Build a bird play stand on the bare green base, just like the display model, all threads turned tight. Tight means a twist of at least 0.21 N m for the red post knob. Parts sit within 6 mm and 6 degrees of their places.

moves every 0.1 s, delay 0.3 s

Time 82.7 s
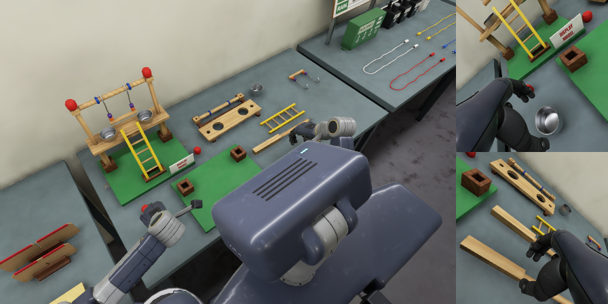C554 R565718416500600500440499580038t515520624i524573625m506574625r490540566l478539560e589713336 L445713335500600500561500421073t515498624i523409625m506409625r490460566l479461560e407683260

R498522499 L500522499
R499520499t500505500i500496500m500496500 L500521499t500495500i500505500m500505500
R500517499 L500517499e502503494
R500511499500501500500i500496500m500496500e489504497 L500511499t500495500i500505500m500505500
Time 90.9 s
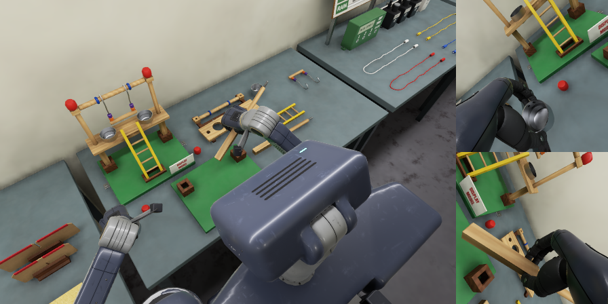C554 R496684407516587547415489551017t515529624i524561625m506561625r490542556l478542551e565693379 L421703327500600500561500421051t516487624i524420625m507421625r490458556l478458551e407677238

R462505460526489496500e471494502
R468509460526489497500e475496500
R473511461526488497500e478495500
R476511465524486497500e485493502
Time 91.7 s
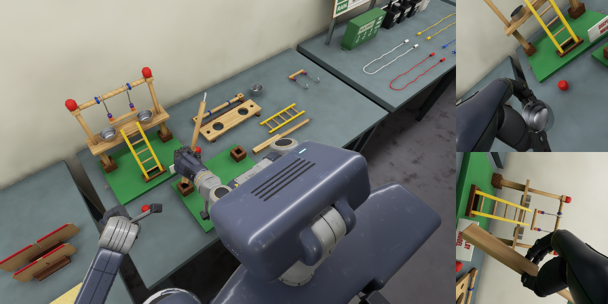C554 R464684379502533595403478509017t515529624i524561625m506561625r490542556l478542551e542686382 L421703327500600500561500421051t516487624i524420625m507421625r490458556l478458551e406677238

R499493500510474494500
R502495504509474494500
R503502504509475494500 Lt502486499
R503512503506481495500
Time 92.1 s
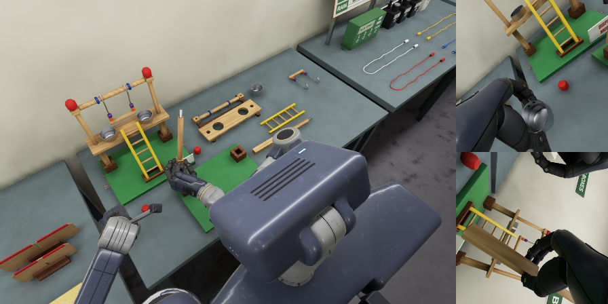C554 R457683372471507595405486472017t515529624i524561625m506561625r490542556l478542551e548677388 L421703327500600500561500421051t514487624i523421625m507421625r490458556l478458551e407677238

R502519502503491497500
R501517501
hold
R501501500
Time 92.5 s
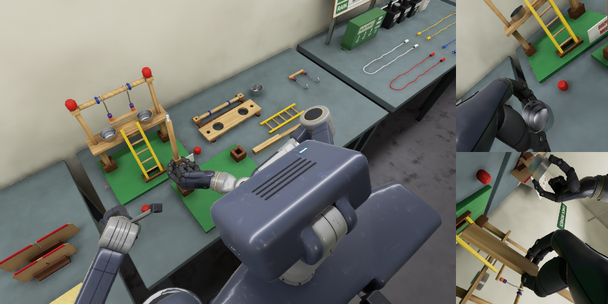C554 R456684372440500580420499440017t515529624i524561625m506561625r490542556l478542551e567661392 L421703327500600500561500421051t515487624i523421625m507421625r490458556l478458551e407677238

R501499500
hold
hold
R501499500
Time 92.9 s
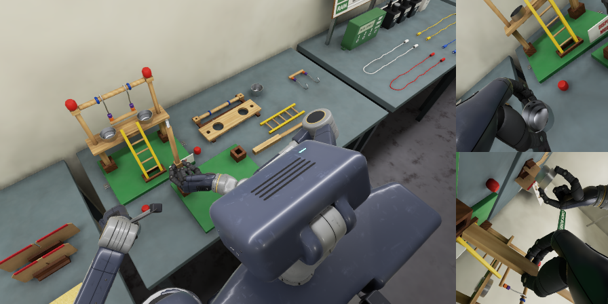C554 R456689372439500579421500439017t515529624i524561625m506561625r490542556l478542551e568663392 L421703327500600500561500421051t515487624i523421625m507421625r490458556l478458551e407677238

R501499501
hold
Rt500513496r500501500
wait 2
R502500499
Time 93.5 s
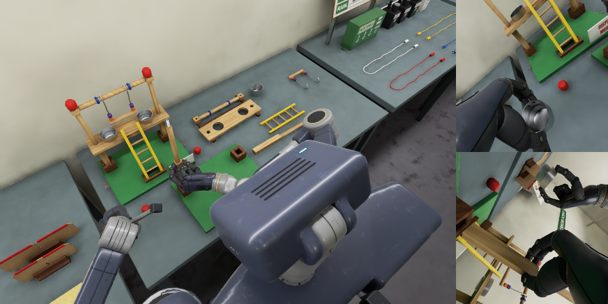C554 R456689373439500579421500439017t515529624i524561625m506561625r490542556l478542551e569663392 L421703327500600500561500421051t515487624i523421625m507421625r490458556l478458551e407677238

R503501498e499499500
R504502497e500500500
R504503497e501501500
R503504498
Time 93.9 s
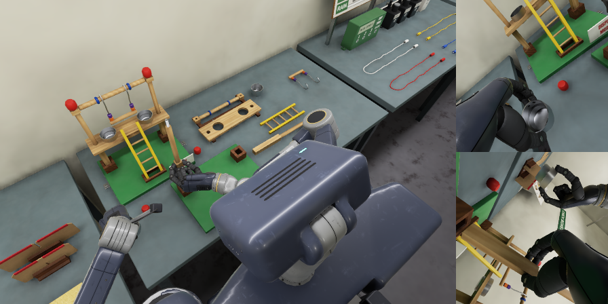C554 R456689373439500579421500439017t515529624i524561625m506562625r490543556l478542551e569663392 L421703327500600500561500421051t515487624i523421625m507421625r490458556l478458551e407677238

R502504499
R501505499
R501505499
R501505499
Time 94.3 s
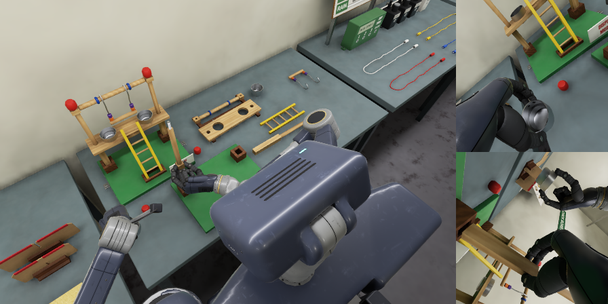C554 R457691372439500579421500439017t515529624i524561625m506562625r490543556l478542551e569664391 L421703327500600500561500421051t515487624i523421625m507421625r490458556l478458551e406677238

R501505499
R501504499
R501504500
R501505500
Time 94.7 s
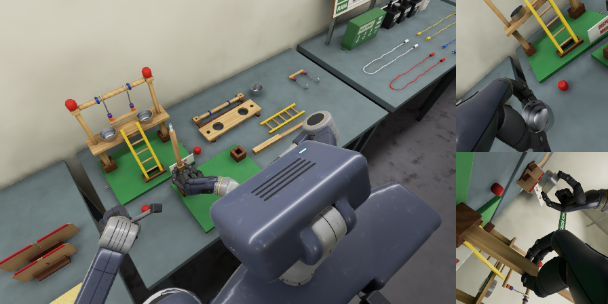C554 R457693372439500579421500439017t515529624i524561625m506561625r490543556l478542551e569666391 L421703327500600500561500421051t515487624i523421625m507421625r490458556l478458551e406677238

R501505500
R501504499
R501505499
R501505499
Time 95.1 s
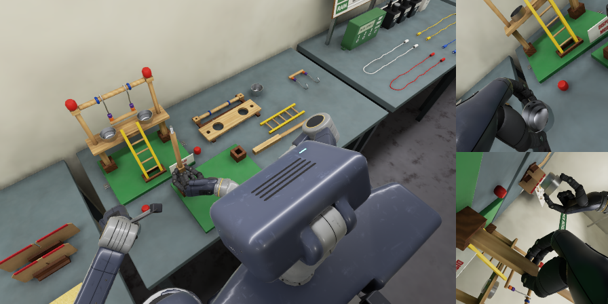C554 R457695372439500579421500439017t515529624i524562625m506561625r490543556l478542551e569667391 L421703327500600500561500421051t515487624i523421625m507421625r490458556l478458551e406677238

R501504499
R501504500 Lt502486498
R501505500
R501505499
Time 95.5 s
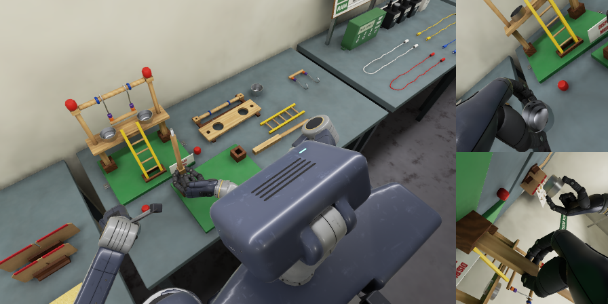C554 R457698372439500579421500439017t515529624i524562625m506561625r490543556l478542551e569669390 L421703327500600500561500421051t515487624i523421625m507421625r490458556l478458551e406677238

R501505499
hold
R501502500
hold
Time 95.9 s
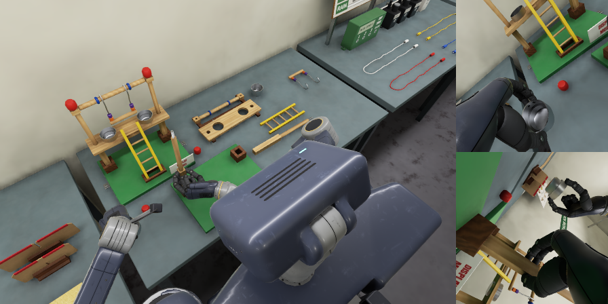C554 R457700372439500579421500439017t515529624i524562625m506562625r490543556l478542551e569671390 L421703327500600500561500421051t516487624i523420625m507421625r490458556l478458551e406677238

hold
R501501500500500500500t501509498i499495499m500495498
R501500500t500503499i500498499m500498499
Rt500499500i500501500m500501500
R503499498t500498500i500502500m500502500
R509499489t500497500i500504500m500504500
R516499480t501500500i500501500m500501500
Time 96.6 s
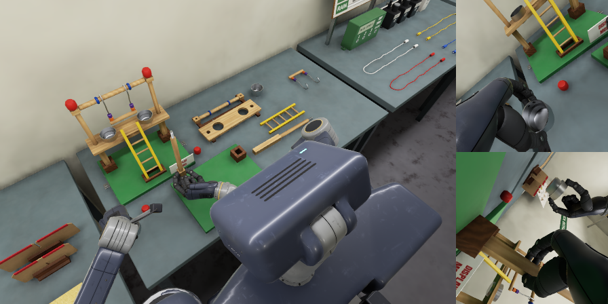C554 R457700372439499579421500439018t514529624i524562625m506562625r490543556l478542551e569671389 L421703327500600500561500421051t516487624i523420625m507421625r490458556l478458551e406677238

R524498475500503500500t500496500i500506500m500506500r500499501l500499501e505510495
R529496477498507500500t501494500i500508500m500508500r500500503e505514493
R529491492496515501500m500508500r500499504l500499504
R528487511495523500500r500497505l500499503
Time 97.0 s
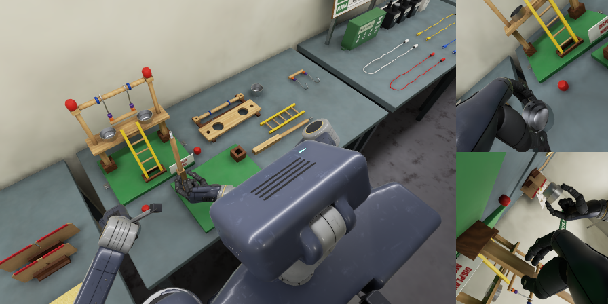C554 R461700368439500579421500439024t514526624i524565625m506565625r490543556l478542551e571672389 L421703327500600500561500421051t516487624i523420625m507421625r490458556l478458551e406677238

R525485525494527500500r500498506l501499506
R522484531493529500500
R522485533491529500500r500501503l501499504
R524487533488528501500r500500502l500500502
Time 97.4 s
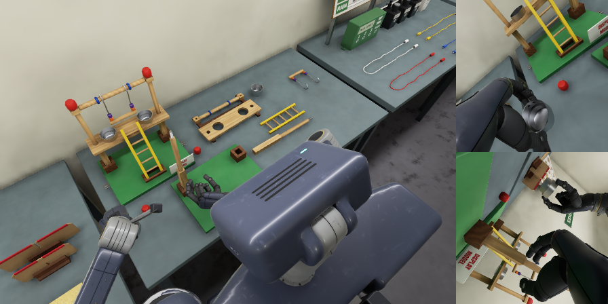C554 R475696367461505592408497461037t515520624i524573625m506573626r490540561l478540554e574684383 L421703327500600500561500421051t516487624i523420625m507421625r490458556l478458551e406677238

R528489531486526502500 Lt500486498
R531491529484524503500l500500501e495519484
R533493526482523505500e497516485
R534495523480521507500e498515484
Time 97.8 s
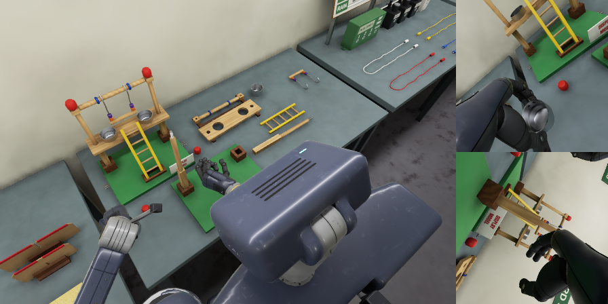C554 R485691380497518598400494498038t515520624i524573625m506573626r490541565l479539559e573694376 L421703327500600500561500421051t516487624i523420625m507421625r490458556l478458551e406677238

R537498522479519508500e502513485
R539500523478518509500e506511486
R540503527478516510500e511509485
R540506531478515512500e514508484
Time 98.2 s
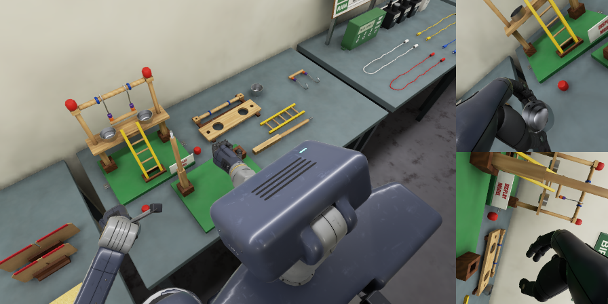C554 R500690391527544585406493534038t515520624i524573625m506573626r490540566l479539560e572701369 L421703327500600500561500421051t515487624i523420625m507421625r490458556l478458551e407677238

R541510536479514514500e516507482
R541513540479513516500e516506483
R541516543480512518500e513504486
R541519546481510519500e511502491
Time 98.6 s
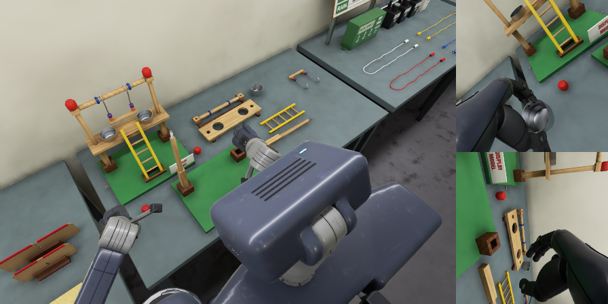C554 R517693402536574556419496558038t515520624i524573625m506574626r490540566l479539560e577706362 L421703327500600500561500421051t515487624i523420625m507421625r490458556l478458551e407677238

R540522547482510519500e509498497
R538524546483510518500e508495503
R531526537487508514500
R522527526491506510500
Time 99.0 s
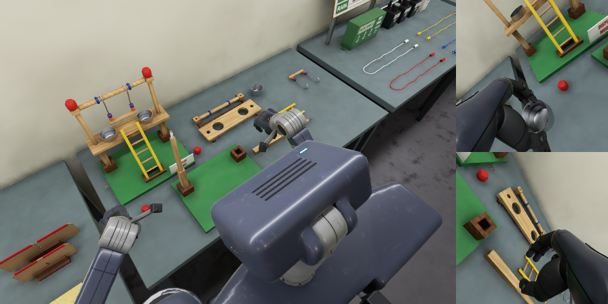C554 R534701420522595524432497573038t515520624i524573625m506573626r490540566l479539560e583707356 L421703327500600500561500421051t515487624i523420625m507421625r490458556l478458551e407677238

R511526513495503505500
R503522504
R500513499501500500500
hold
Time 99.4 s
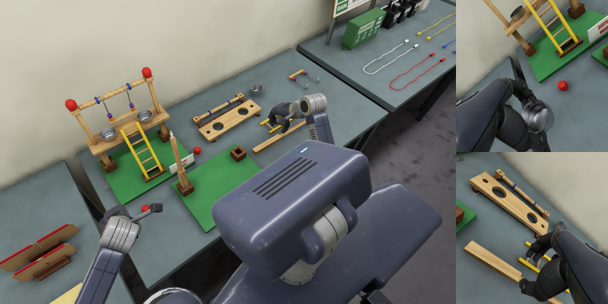C554 R547712436501600501442500581038t515520624i524573625m506573626r490540566l479539560e585706357 L421703327500600500561500421051t515487624i523420625m507421625r490458556l478458551e407677238

hold
hold
hold
hold
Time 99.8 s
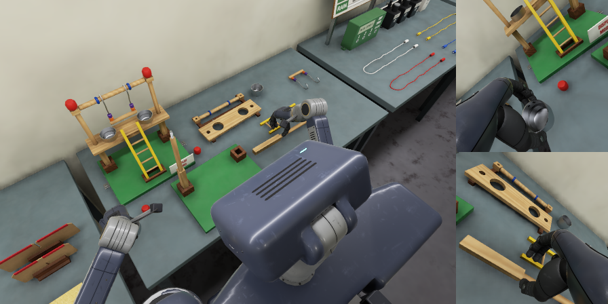C554 R548719437500600500442500582038t515520624i524573625m506573626r490540566l479539560e584708355 L421703327500600500561500421051t515487624i523420625m507421625r490458556l478458551e406677238

R499500498
hold
hold
hold
R500507499
